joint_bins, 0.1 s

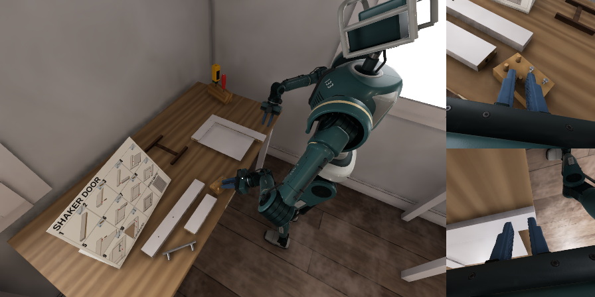R joints 28 48 -56 115 63 -70 -36, 350 -122 876, 1 42 -91, -100 2 0, 24. L joints 29 64 -94 115 -32 -75 -57, 374 343 839, 82 30 -50, 34 -94 0, 17. Torso joints 491. Base. Camera 137 825 1719, 30 -58 -75, -88 -48 2

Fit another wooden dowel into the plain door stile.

128 128 128 128 128 128 128 55 128 128 128 128 128 128 128 0 128 128 128 128
